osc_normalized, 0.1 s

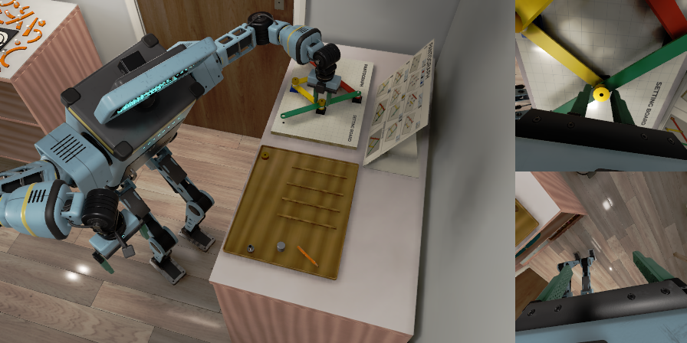R 394 -338 236, 0 0 -100, 0 -100 0, 110. L 414 556 74, 0 0 -100, 97 23 0, 36. Base. Camera 994 -493 1239, -39 45 -80, 78 62 -4

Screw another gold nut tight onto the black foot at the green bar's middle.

[0.000, 0.000, 0.000, 0.000, 0.000, 0.000, -1.00, 0.000, 0.000, 0.000, 0.000, 0.000, 0.316, 0.35, 0.000, 0.000, 0.000]
